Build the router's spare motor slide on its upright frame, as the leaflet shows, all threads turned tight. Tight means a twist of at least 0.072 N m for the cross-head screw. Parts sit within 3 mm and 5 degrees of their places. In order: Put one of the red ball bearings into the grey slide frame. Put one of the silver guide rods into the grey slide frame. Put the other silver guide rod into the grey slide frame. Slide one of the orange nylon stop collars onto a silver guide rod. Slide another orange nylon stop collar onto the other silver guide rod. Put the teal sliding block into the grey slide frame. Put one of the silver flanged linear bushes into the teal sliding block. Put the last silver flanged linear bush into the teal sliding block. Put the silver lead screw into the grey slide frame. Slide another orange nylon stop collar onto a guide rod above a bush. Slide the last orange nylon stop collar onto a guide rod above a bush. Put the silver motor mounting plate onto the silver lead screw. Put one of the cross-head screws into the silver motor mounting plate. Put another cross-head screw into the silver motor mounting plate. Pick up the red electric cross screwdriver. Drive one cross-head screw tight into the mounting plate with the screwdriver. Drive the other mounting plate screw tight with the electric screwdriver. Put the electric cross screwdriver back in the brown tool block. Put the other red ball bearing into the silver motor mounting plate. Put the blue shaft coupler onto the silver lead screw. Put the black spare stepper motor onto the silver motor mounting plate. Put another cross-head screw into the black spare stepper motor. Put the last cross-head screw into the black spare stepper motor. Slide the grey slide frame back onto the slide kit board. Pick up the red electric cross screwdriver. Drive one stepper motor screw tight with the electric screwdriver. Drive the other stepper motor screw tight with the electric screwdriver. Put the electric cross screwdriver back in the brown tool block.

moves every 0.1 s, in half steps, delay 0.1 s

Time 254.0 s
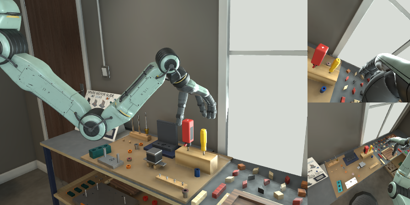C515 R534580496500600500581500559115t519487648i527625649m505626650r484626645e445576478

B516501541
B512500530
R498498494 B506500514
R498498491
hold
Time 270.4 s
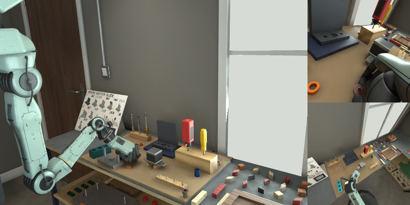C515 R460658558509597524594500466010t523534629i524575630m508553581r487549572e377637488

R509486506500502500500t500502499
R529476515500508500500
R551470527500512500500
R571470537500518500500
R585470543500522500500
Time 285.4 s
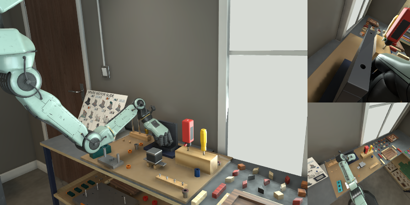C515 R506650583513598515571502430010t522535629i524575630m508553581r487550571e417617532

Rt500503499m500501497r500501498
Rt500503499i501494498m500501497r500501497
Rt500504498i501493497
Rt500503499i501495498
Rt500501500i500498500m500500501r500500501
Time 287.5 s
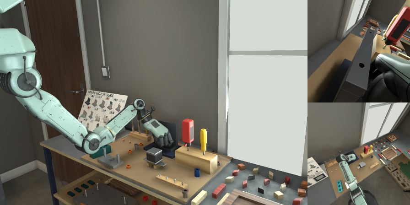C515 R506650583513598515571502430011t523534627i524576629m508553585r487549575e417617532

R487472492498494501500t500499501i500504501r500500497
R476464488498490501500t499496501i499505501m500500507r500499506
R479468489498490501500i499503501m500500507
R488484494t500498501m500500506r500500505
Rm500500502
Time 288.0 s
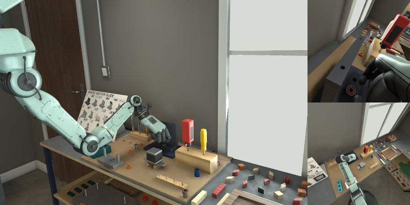C515 R502643581512598515575501434015t522532628i523581630m508552588r487548579e415619530

hold
hold
hold
R498496497
R496492498500498500500
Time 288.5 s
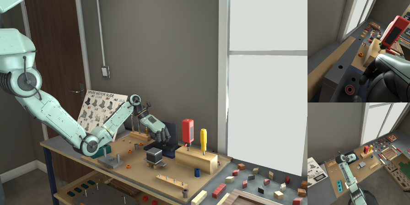C515 R501643581511598515575501434016t522532629i523581630m508552589r487548580e415619530

hold
R499498498
hold
hold
hold
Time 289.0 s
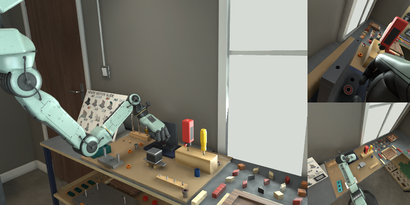C515 R501642580511598515576501435016t522532629i523581630m508552589r487548580e415619530

R500502500
Re499492498
Re496484495
Re495478494
R500502500e494476492
Re494472492
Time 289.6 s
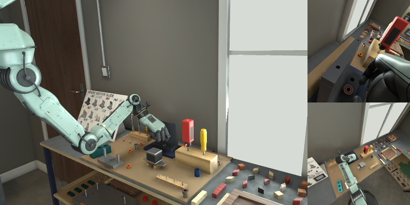C515 R501642580511598515576502435016t522532629i523581630m508552589r487548580e414616529

Re494468492
Re494466492
Re494468492
Re494468492
Re495470494
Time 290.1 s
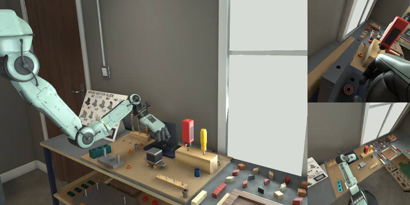C515 R501642580511598515576501435016t522532629i523581630m508552589r487548580e412606527

R500498500e496474495
Re498478497
hold
Re499490498
hold
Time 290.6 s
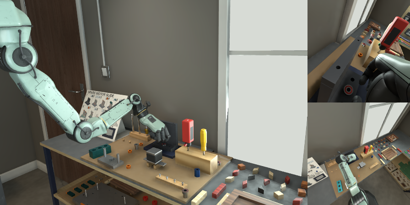C515 R501642580511598515576501435016t522532629i523581630m508552589r487548580e411601526

hold
hold
hold
R461480515497488502500t500502499i500498500
R423462531495478504500
R409458539495476504500t500501500i500499500
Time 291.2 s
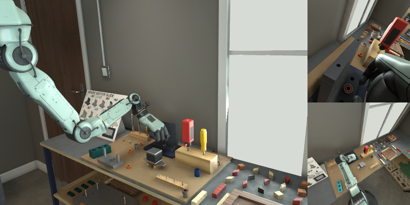C515 R498640582510598515578502438015t522532629i523580630m508552589r487548580e410601526

R410462543495474504500t500501500i500499500
R415464550492474503500t500503499i500497499m500500497r500501498
R420464556492474503500t500501500i500500501m500500501r500500501
R432462569494474505500t500499500i500501500m500500501r500500501
R443464581494474505500
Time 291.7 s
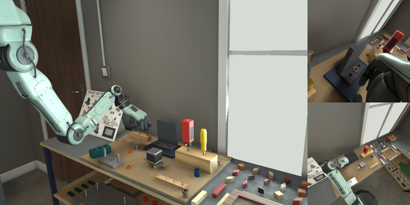C515 R473630594505599511591500458011t522535628i523578630m508552588r487549579e400603528

R455464589492474503500
R463466593494474502500
R467466595496474501500
R470468596496474501500
R479474594494476502500
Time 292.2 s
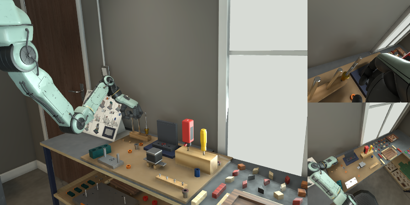C515 R460619621501600504599500484013t522533628i523579630m508552589r487548580e399592547

R492482589496476501500
R507494562497482500500
R517504535500490500500
R514504515
R506502501503498500500
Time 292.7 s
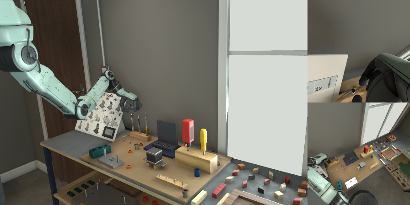C515 R459617638500600499600500500013t522533628i523579630m508552589r487548580e401584556

R502500499
R500500500
R500502500
R500512500
R500524500
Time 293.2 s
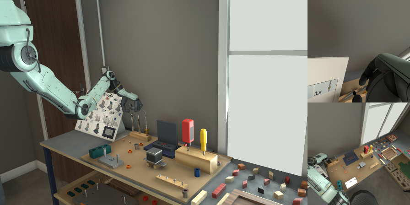C515 R460618638500600500600500501013t522533628i523579630m508552589r487548580e401584556

R500526500
R500522500
R500518500
R500516500
hold
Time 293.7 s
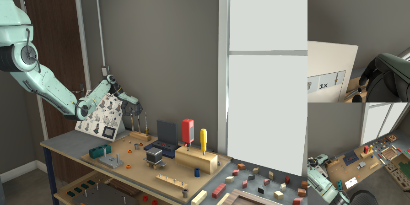C515 R460624638500600500600500501013t522533628i523579630m508552589r487548580e401585555

R500502500
R500500500
hold
Rt500501500i500499500
Rt500505500i500496500
hold
Ri501495500
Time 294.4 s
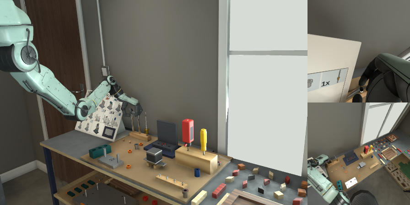C515 R460625638500600500600500501009t522536628i523577630m508552589r487548580e401585555

Ri501495500
hold
Rt500501500i500495500
Rt500502500i500496500
Rt500502500i500495500
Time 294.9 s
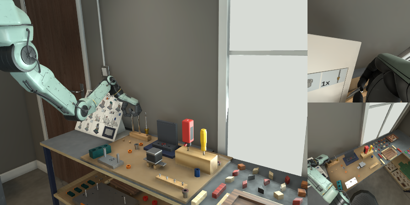C515 R460625638500600500600500501002t522539628i524569630m508552589r487548580e401585555

Rt500504500i501495500
Rt500501499i500499499
Rt501504497i501497497m500500497r500500497
Rt501507496i501494495m500500496r500500496
Rt501508497m500500496
Rt500508497i501492497m500500496r500500496
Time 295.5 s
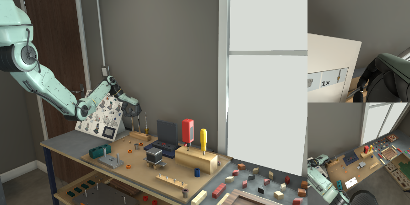C515 R460625638500600500600500501000t523541627i525567630m508552587r487549577e401585555

Rm500500496
Rm500500496r500500497
Rt501508497m500500496r500501497
hold
Rm500500497r500501497
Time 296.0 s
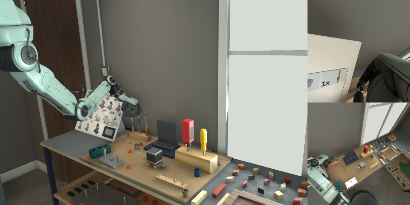C515 R460625638500600500600500501000t522541628i525567630m508552580r487549572e401585555

R500494500
R500490500m500501497r500501497
R500480500
R500472500
R500464500
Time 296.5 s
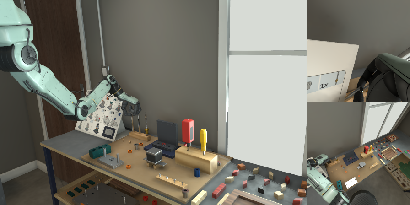C515 R460623639500600500600500501000t522542628i525567630m508553576r487551568e401585555

R501466494
R507472472499506498500
R515478444499512498500
R521486419499514498500
R526492405499516498500
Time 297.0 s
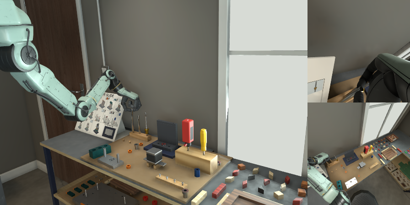C515 R462615632501600500600499496000t522542628i525567631m508553576r487551568e401586553

R528496401499518498500
R532496403499520498500
R542494410499520498500
R557494419498520497500
R574494432498520497500
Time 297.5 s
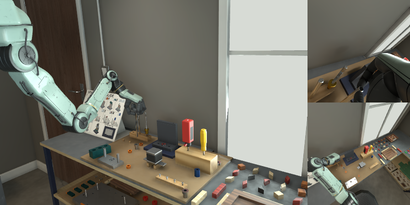C515 R472613604503600501597497478000t522542628i525567631m508553576r487551568e404596539

R583494444499520498500
R589494452499520498500
R586496457498518497500
R567502469498512497500
R543510480499508498500
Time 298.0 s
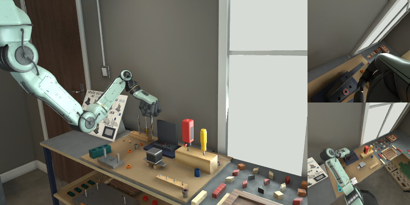C515 R493612591504600499592496462000t522542628i525567631m508553576r487551568e414593537

R520510490
R504506499
R498504501
hold
hold
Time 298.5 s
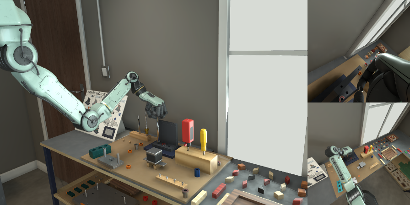C515 R499614589505600498591495459000t522542628i525567631m508553576r487551568e417592537

hold
R500502497
R500508497
R500510497
R500508497t503507497m500501500r499501500
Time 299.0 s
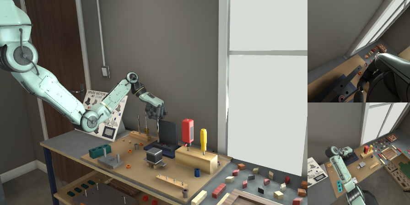C515 R499615588505600498591495459000t522542628i525567631m508553576r487551568e416593536

R500506500
R500506500
R500504500
R500504500
hold
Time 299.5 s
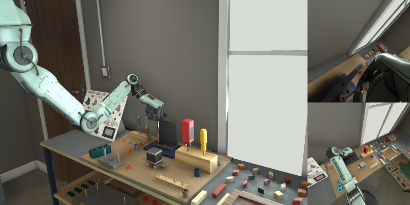C515 R499617588505600498591495459000t523542628i525567631m508554576r486552568e416593536

hold
hold
R499502498
R499508498
R500510500
R500508500
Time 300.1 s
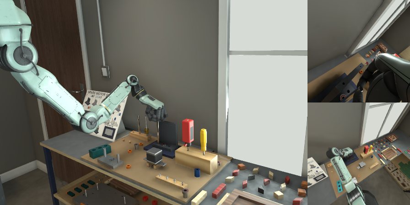C515 R499618588505600498591495459000t523542628i525567631m508554576r486552568e416593535

R500508500
R500508500
hold
hold
hold
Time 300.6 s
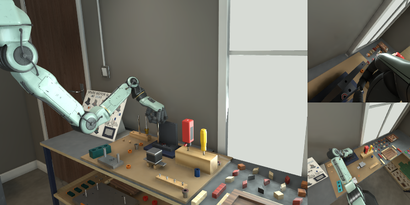C515 R499621588505600498591495459000t523542628i525567631m508554576r486552568e415594535

Rt500504499i501496498
Rt499500500i500499500
Rt500499500i500501500
hold
Rt501499499i500501499
Ri500501499
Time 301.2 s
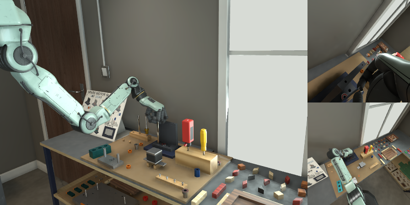C515 R499620588505600498591495459003t523540628i524569631m508554576r486552568e415594535

Rt500495501i499505500m500500501r500500501
Rt500495500i499507500m500499506r500498505
Rt499497500m500500507r501497508
Rt499500500m500500507r501497508
Rt499502500m500500506r500499506
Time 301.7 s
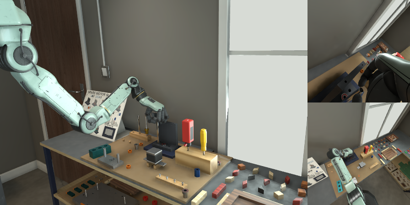C515 R499620588505600498591495459010t523535628i523576630m508554583r487548575e415594535

Rm500499505r500500504
Rt500501500m500500503
Rm500500502
hold
Rm500499501
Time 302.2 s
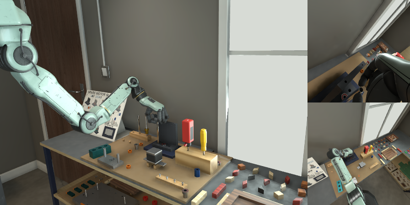C515 R499620588505600498591495459009t522537628i523576630m508553588r487548579e415594535

Rm500499501
R498498501t500497500i500503500
R498492501
R497480502
R493468508
R480460523500496500500
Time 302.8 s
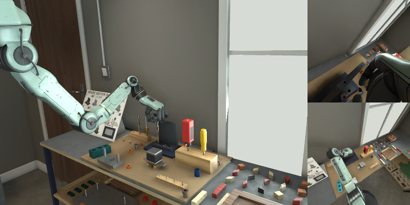C515 R499617589505600498591495459012t522534628i523579631m508552589r487548579e416593536

R459454546501492502500
R447452563500488503500
R444456568500488503500
R442470572500488503500
R440490573501486504500
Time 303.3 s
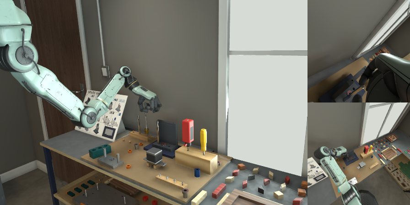C515 R488606601504600499594496466012t522534628i523579631m508552589r487548579e413589544

R440508573502486503500
R442526572501488502500
R449540569500488503500
R465546567501488504500
R486540554502490503500
